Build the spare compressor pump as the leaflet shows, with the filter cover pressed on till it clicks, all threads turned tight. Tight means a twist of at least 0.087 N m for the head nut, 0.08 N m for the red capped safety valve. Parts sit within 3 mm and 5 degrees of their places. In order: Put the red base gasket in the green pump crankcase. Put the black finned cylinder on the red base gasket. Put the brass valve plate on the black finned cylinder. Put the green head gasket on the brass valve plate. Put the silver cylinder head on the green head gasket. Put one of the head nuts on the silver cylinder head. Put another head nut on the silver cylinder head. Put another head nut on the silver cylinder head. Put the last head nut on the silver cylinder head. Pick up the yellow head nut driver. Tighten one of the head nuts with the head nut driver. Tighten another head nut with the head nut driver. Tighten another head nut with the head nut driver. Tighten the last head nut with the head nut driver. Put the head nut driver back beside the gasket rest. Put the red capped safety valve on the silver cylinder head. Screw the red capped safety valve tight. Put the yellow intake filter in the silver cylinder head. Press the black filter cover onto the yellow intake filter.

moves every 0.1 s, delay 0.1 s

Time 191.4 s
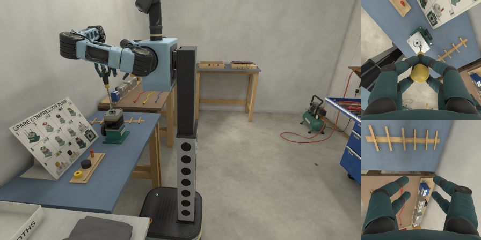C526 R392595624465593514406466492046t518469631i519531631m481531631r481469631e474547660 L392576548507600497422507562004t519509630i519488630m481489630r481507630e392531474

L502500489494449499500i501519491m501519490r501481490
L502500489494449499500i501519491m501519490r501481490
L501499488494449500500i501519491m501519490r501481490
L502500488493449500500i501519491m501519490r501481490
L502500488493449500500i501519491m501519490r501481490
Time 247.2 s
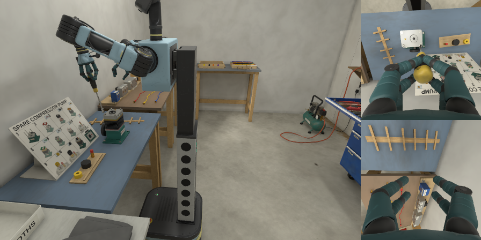C526 R392595623465593514406466492046t518469631i519531631m481531631r481469631e474547660 L378579537517598496482499402000t520511629i519496628m481491629r481510629e397517468

L504500499
L502502498
L501503498
hold
L502501499
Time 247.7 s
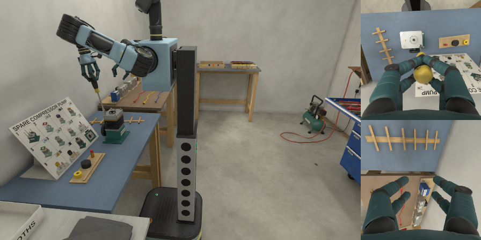C526 R392595623465593514406466492046t518469631i519531631m481531631r481469631e474547660 L380580537516599495482498402000t520511629i519496628m481491629r481510629e397516468

L502501499
L502501498
L502501498500500499500
hold
L502501499500502498500
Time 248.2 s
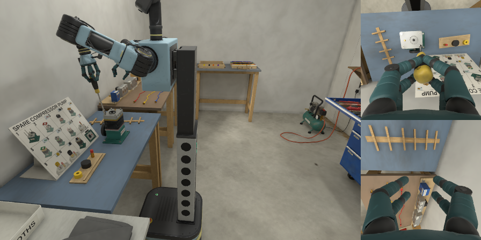C526 R392595624465593514406466492046t518469631i519531631m481531631r481469631e474547660 L380580537516599495482498402000t520511629i519496628m481491629r481510629e397517468

L502501499502513498500
L502501498505526498500
L503501497507536498500
L503501497508542498500
L504501497508545499500
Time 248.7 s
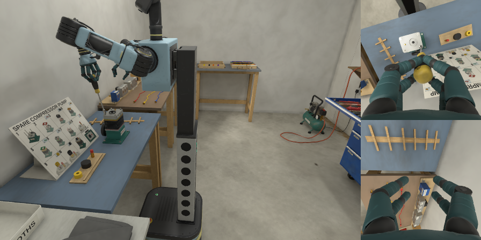C526 R392595624465593514406466492046t518469631i519531631m481531631r481469631e474547660 L380580537518598495458503409000t520511629i519496628m481491629r481510629e396519468

L506499496509546500500
L507499496509547500500
L507498496509548501500
L507498496508549501500
L506498496508550501500
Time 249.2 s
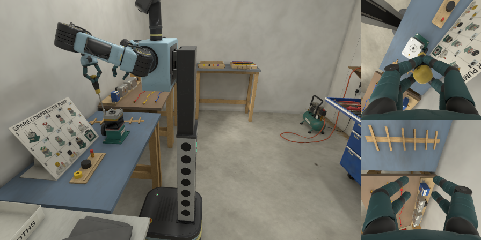C526 R392595624465593514406466492046t518469631i519531631m481531631r481469631e474547660 L382581536515599497409512461000t520511629i519496628m481491629r481510629e395523464

L506499495508551501500
L506499496508551501500e499507492
L506499496507552502500e500505493
L505499496507552502500
L505499496506554502500
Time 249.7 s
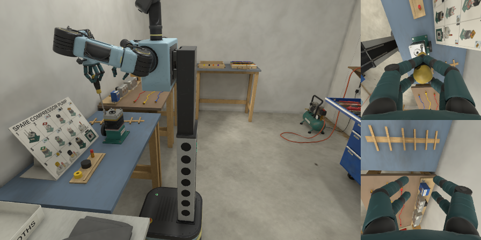C526 R392595623465593514406466492046t518469631i519531631m481531631r481469631e474547660 L384580535511599499408510539000t520511629i519496628m481491629r481510629e394526460

L504499497506555502500
L504499497506556502500
L504499497505557502500
L504499497505559502500
L504499498505561502500
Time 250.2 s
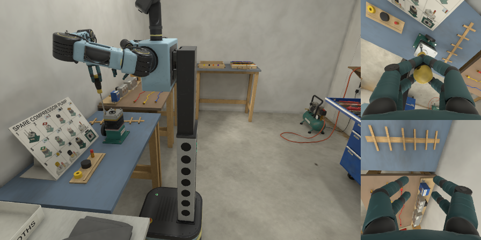C526 R392595624465593514406466492046t518469631i519531631m481531631r481469631e474548660 L386580534507600501470502595000t520511629i519496628m481491629r481510629e393531458

L504500499504562502500e499505498
L505500499503563503500e499504500
L505500499503564503500
L505500500502565503500
L503500500501565502500
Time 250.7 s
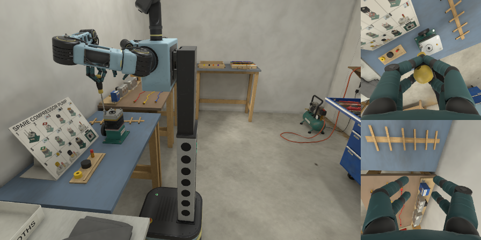C526 R392595624465593514406466492046t518469631i519531631m481531631r481469631e474548660 L387580534504600501562497579000t520511629i519496628m481491629r481510629e393534458

L502500501501566501500
L501500501501567500500
L501500501500567500500
L502501501500567500500e498505506
L503501501500567500500
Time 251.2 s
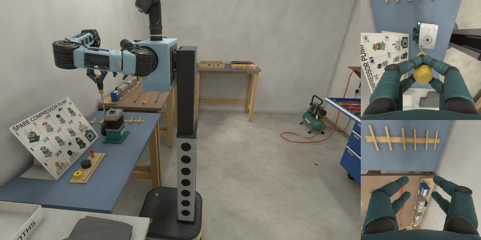C526 R392595624465593514406466492046t518469631i519531631m481531631r481469631e474548660 L388581535503600499599497487000t520511629i519496628m481491629r481510629e392538460

L503501500501568500500
L503501500501565500500
L502500499500546500500
L502500499
hold
